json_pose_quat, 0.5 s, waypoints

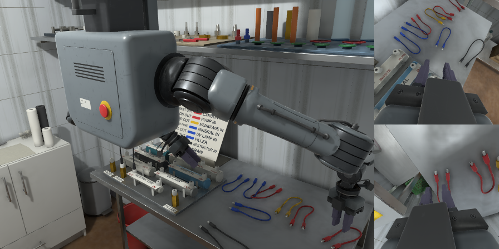R 469 -487 940, 0 0 -100, 33 94 0, 27. L 380 72 1027, 31 -65 -69, -90 -43 0, 36. Base. Camera -458 -658 1615, 69 63 -35, 67 -74 -3
{"right": {"position": [0.469, -0.487, 0.940], "rotation": [0.000, 0.168, 0.986, 0.001], "gripper": 0.027}, "left": {"position": [0.380, 0.072, 1.027], "rotation": [0.211, 0.778, -0.492, 0.331], "gripper": 0.036}, "base": [0.000, 0.000, 0.000]}

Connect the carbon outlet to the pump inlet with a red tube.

{"right": {"position": [0.468, -0.486, 0.861], "rotation": [0.000, 0.180, 0.984, 0.001]}}
